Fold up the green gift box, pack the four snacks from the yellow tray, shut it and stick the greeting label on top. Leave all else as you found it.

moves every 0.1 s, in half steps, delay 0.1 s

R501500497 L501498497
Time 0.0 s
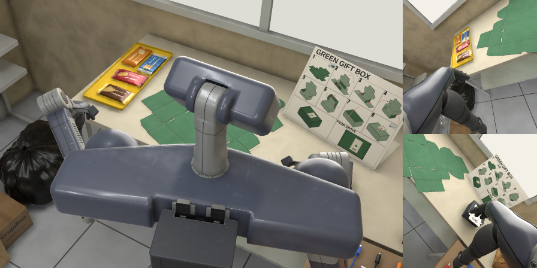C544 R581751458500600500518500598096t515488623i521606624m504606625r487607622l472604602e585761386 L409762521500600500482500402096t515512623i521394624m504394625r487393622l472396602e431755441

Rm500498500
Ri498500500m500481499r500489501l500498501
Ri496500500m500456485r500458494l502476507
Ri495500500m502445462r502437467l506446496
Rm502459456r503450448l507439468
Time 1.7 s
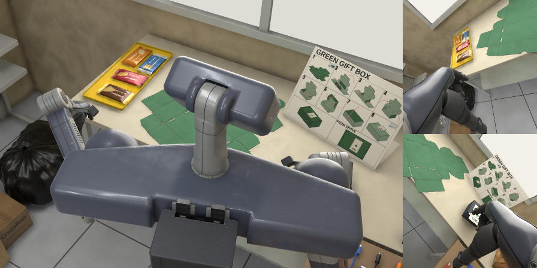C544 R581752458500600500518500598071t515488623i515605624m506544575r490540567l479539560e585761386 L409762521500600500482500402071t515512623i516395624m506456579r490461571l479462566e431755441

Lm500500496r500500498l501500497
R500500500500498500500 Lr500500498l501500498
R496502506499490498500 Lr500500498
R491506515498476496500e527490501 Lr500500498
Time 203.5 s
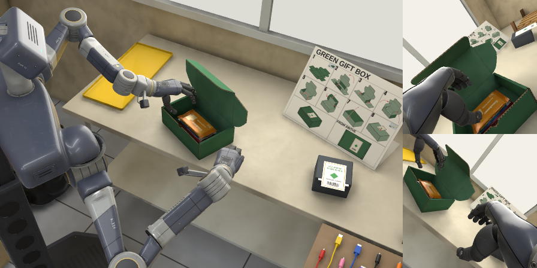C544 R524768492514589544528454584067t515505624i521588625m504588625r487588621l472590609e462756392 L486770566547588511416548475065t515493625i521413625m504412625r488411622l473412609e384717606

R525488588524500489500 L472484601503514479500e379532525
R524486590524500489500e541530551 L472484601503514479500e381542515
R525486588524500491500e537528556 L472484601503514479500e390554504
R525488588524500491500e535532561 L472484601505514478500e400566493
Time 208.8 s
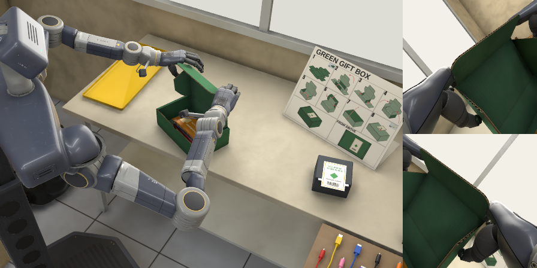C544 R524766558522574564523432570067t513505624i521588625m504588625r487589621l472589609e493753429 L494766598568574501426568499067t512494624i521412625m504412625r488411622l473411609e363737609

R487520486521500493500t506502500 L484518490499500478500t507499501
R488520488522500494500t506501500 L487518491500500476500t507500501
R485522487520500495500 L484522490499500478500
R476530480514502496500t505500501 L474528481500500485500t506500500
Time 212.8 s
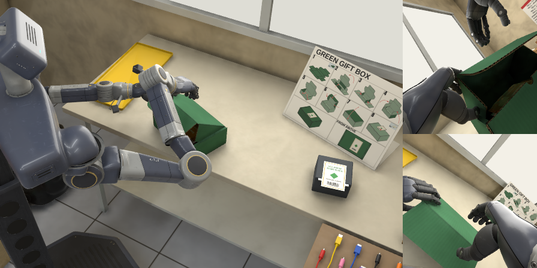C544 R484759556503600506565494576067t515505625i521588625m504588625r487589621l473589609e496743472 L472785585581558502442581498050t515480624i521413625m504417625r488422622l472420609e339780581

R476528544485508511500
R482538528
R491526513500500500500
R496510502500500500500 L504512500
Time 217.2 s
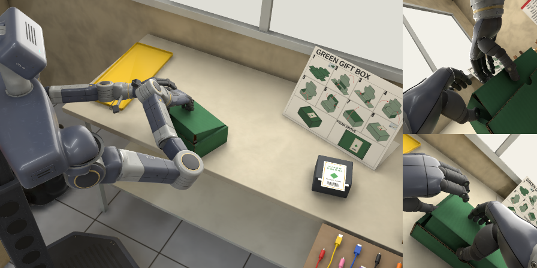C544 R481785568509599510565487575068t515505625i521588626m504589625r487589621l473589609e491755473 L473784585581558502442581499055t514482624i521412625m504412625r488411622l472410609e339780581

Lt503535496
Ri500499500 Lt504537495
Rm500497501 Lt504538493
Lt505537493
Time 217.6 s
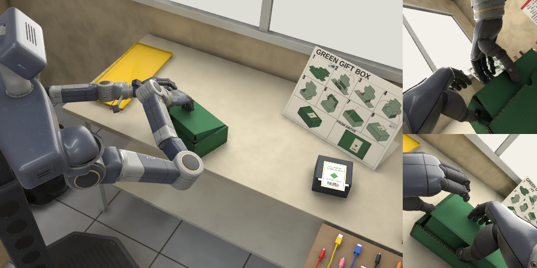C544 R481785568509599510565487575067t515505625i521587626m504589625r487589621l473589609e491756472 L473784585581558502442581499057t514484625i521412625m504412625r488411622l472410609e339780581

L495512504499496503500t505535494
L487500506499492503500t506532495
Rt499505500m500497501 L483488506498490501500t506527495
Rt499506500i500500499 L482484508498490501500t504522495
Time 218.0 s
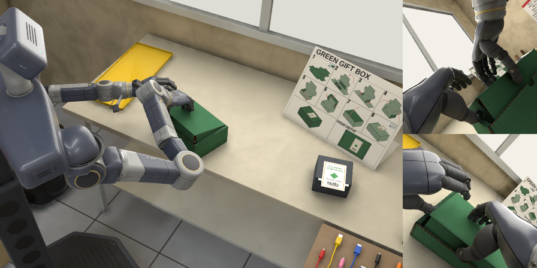C544 R481786568508599509565487575068t515504625i521587626m504588625r487589621l473589609e491756472 L472782586581559505441581497064t518492625i521412625m504412625r488411622l472410609e337779581

R497508499494498505500t499506499 L478476514499492507500t503514496
R497510497489496509500i500501499e504488505 L472464526499496516500t501507498
R497512497486494513500t499507499i500501500 L470456531499500522500t497496501
R494514496488496512500i500501501 L468454535499500527500t494489503
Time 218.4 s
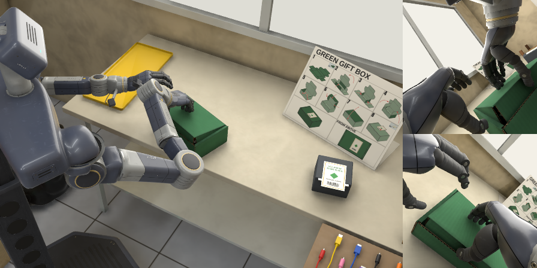C544 R481786567505600505564493576068t515505624i521587625m504588626r487589621l473589609e492754473 L466776590576565507435576493080t521507621i521412625m504412625r488411622l472410609e333759595

R490516492491498509500t499507500m501497500 L466454540497500528500t495490503e491322557
R487518491 L470460536498500525500t497493502e496342530
R490518492t500502501 L483476521500500513500e499408512
R492518493t500496501 L493490503500500504500t499498500e501474502
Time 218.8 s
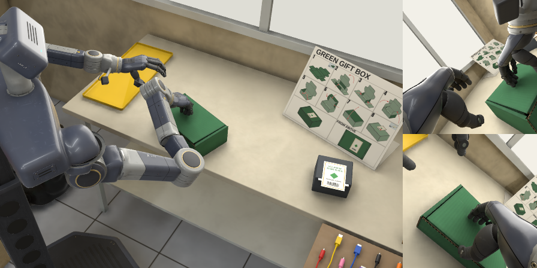C544 R480789566501600501563499577061t514511624i521588626m504588625r487589621l473589609e491755473 L459768598562578506422562492069t516496625i521412625m504412625r488411622l472410609e331728603

R495514494 L499498498e503500501
Rt501496500
hold
hold
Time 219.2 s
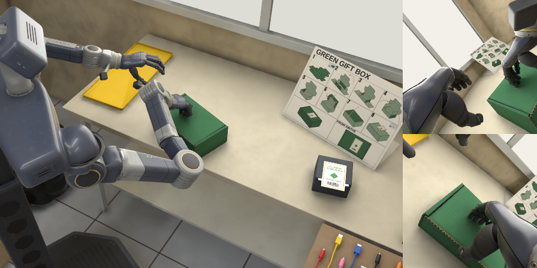C544 R479790566502600502563498577066t515506624i521588626m504588625r487589621l473589609e491755473 L459768598561579506422562492067t515495625i521412625m504412625r488411622l472410609e331728603

R511510504
R526510512
R536510516m500501501
R541510517i499504500m500503501
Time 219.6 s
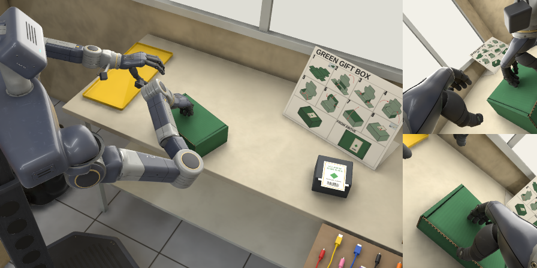C544 R482790568501600502563498578064t516504624i521584626m504584625r487589621l473589609e491755474 L458768598561579506422562492067t515495625i521412625m504412625r488411622l472410609e331728603

R541512517i499505499m500504501
R535512515t499502500i499506499m500505501
R523512507m500506501
R512510501t499504500i500504500m499508501
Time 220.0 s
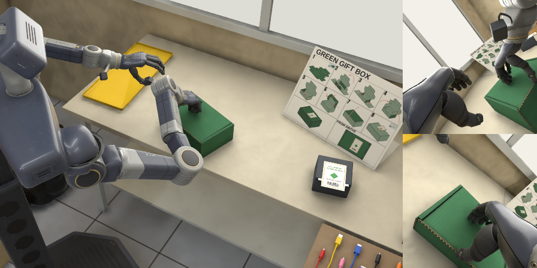C544 R489790572501600501563498578067t516503624i521589625m505583625r487589621l473589609e491754475 L459768598561579506422562492067t515495625i521412625m504412625r488411622l472410609e331728603

Rt498505500i500501500m499510501
Rm499510502
Ri500499501m499510502
Rt498505501
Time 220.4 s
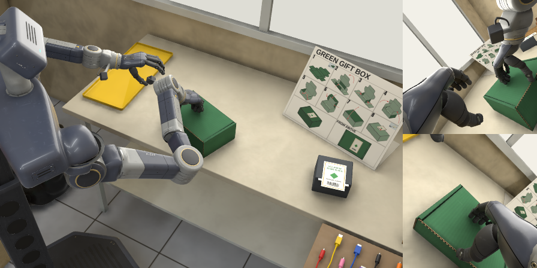C544 R490790573501600501563499578069t515504624i521591625m504585624r487589621l473589609e491754476 L459768598561579506422562492067t515495625i521412625m504412625r488411622l472410609e331728603

Ri500498501m499510502 Le497510499
Ri501498500
Rt499504500i501497500 Le495516498
Rm500509501 Le497522497
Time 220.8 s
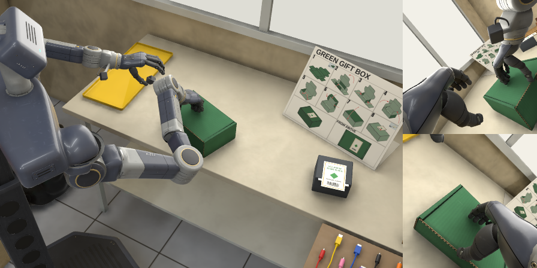C544 R490790573501600501563498578067t515506625i521589626m504588625r487589621l473589609e491754476 L459768598561579506422562492067t515495625i521412625m504412625r488411622l472410609e331730602

Le498524496
Ri499500500 Le496526495
Le497528495
Le495532494
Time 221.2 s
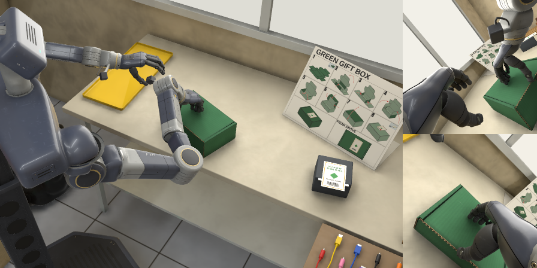C544 R490790573501600501563498577067t515506625i521588626m504590625r487589621l473589609e491754476 L459768598561579506422562492067t515495625i521412625m504412625r488411622l472410609e330736601

Rt500502500 Le498536492
R501512497497500503500 Le497546488
Ri501500500m500506501 Le497558484
R500500496t500501500i501494500m500496501r500493500l499495500 Le501554484
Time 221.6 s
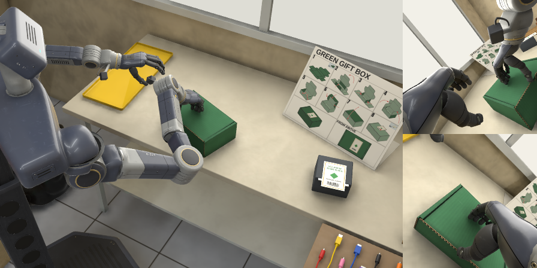C544 R490790573501600501563498578067t515506625i520588626m504590625r487589621l473589609e491754476 L459768598561579506422562492067t515495625i521412625m504412625r488411622l472410609e329746599

R498474492t500499500i500489500m500489501r500488500l499490500e507480501 L500500500500500504500
R502452481500500500500t500499500i500489500m500488500r500488500e514474492 L500500500501500506500
R514444458505500496500i500489500m500488499r500489500e518484463 L499498498501500506500
R529456434508500494500i500494500m500494499r500495500l500495499e519500432 L497498495499500507500
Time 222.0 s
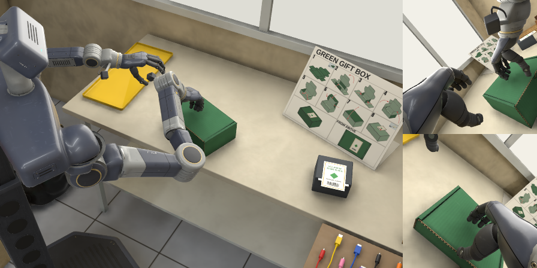C544 R491784570501600501563498577057t515506625i521577626m504580626r487577621l472579610e494750472 L459768599559581506420559492067t515495625i521412625m504412625r488411622l472410609e330747599

R542474419512498492500i500495500m500494500r500496500l500496500e515514407 L500496496501500506500
R550490411513498490500t500504500i500497499m500499500l500496500e504526395 L501498497501500506500
R551494410513498490500t501524497i500488497m500494498r500499500e494530391 L502500499499500507500
R550494411513498490500t500506500i500501500m500497500e485528390 L500500500499500507500e510496507
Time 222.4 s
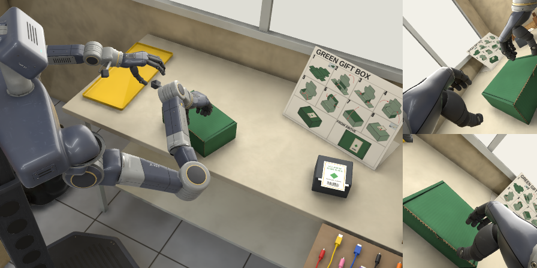C544 R501779553508599510562487577048t515509625i521570625m504574625r487571621l472574609e495755450 L459768598555584505417555492067t515495625i521412625m504412625r488411622l472410609e331744600

R548494412513498490500t500506500i500503501e475528393 L500500500501500506500e509498505
R548492412513500490500t500503500i500503501m500501501e465526395 L499500498500500504500e510490507
R550492411513500490500t502523496i500491498m500496499e456524399 L499500498499500507500
R550494411513498490500t500504500i500501500m500501500e448522405 L499500498499500507500
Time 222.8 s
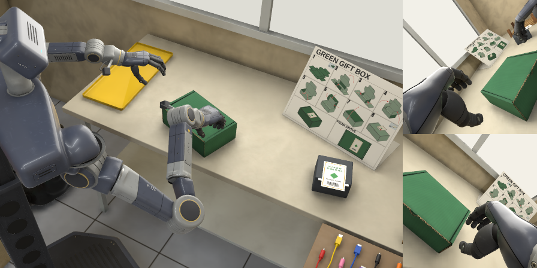C544 R513777535516597521560474576033t515521624i521569625m504571625r487571621l472574609e488761426 L459769599551586505414551491067t515495625i521412625m504412625r488411622l472410609e333742602

R550494413513498490500m500501500e442520412 L500498500501500506500
R550494413513498490500t499491502e439514420 L498500501501500506500
R550494411513500490500e438508427 L498500501501500506500
R550494411513500490500e439502434 L500500500498500505500
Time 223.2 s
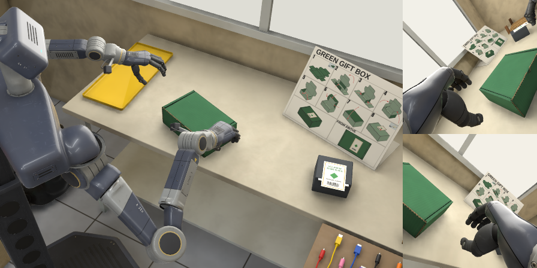C544 R524775516523592530556462573032t515524624i521570625m504571625r487571621l472574609e475764408 L459769599546589505412546491067t515495625i521412625m504412625r488411622l472410609e334739603

R550494411513498490500e442496441 L500500500498500505500
R550494413513498490500e445494448 L500500500501500506500
R550494413513500490500 L500500500501500506500
R550492411515500489500 L498500501499500507500
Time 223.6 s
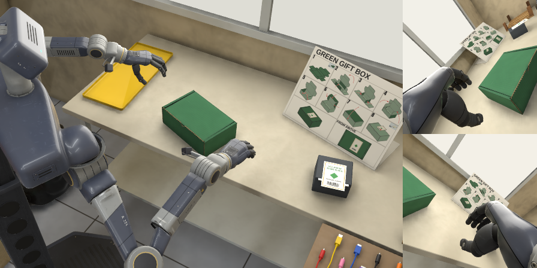C544 R536774498530587540552450569032t515523624i521571625m504571625r487571621l472574609e463763397 L459769599542591504410542491067t515495625i521412625m504412625r488411622l472410609e336736604

R550492411515498489500 L497500499499500507500
R550494413513498490500 L499498498501500506500
R549494416513498490500 L500500500501498506500
R549494414513498490500e491530519 L499500503499498507500
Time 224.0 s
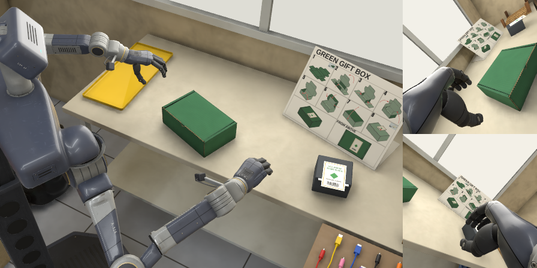C544 R548772479536579549548439563032t515523624i521571625m504571625r487571621l472574609e455770397 L459769599537593504408537491067t515495625i521412625m504412625r488411622l472410609e338733605

R549494414513498490500e504520518 L498500501498500505500
R549494414514498487500e513512518 L500500500500500504500
R549494414514498487500e523502516 L500500500501500506500
R542494428511500491500 L498498501501500506500
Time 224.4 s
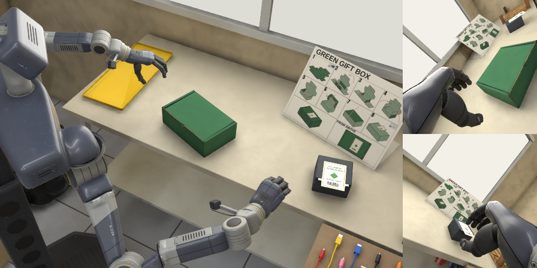C544 R559771460542570558541429557032t515523624i521571625m504571625r487571621l472574609e458772401 L459770599533594503406533490067t515495625i521412625m504412625r488411622l472410609e340731606

R522496461
hold
hold
hold
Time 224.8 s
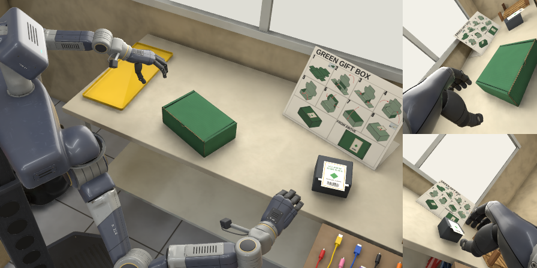C544 R564770453544567560539426554032t515523624i521571625m504571625r487571621l472574609e459772402 L459769600531595504405531490067t515495625i521412625m504412625r488411622l472410609e340730606

hold
L497500499
R496500500
hold
hold
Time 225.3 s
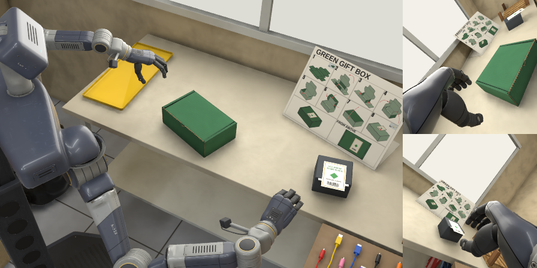C544 R564770453544567560539426554032t515523624i521571625m504571625r487571621l472574609e459772402 L459770600531595504405531490067t515495625i521412625m504412625r488411622l472410609e340730606

R498498501 L497500499
hold
B500498501
L497498499 B500491507
B501479517
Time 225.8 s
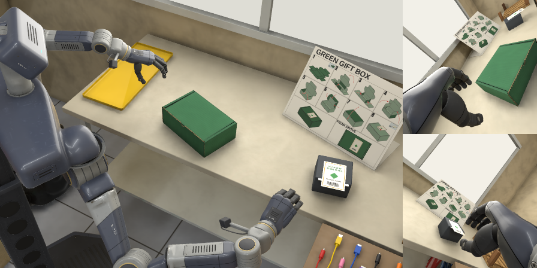C544 R565770454543567560539426555032t515523624i521571625m504571625r487571621l472574609e461772401 L458770599531595504406531489067t515495625i521412625m504412625r488411622l472410609e340730605

B501466528
B502455536
B503447542
B504442546
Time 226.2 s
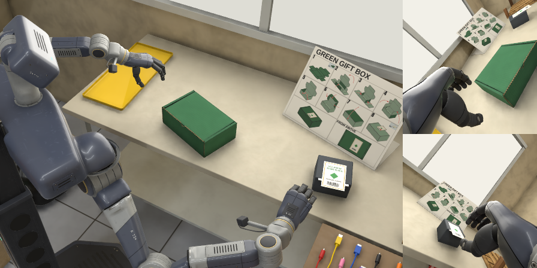C544 R578770459537567564533426558032t515523624i521571625m504571625r487571621l472574609e480772396 L458769593530595507407531480067t515495625i521412625m504412625r488411622l472410609e339730586

B504440549
B503440549
B503442547
B503448543
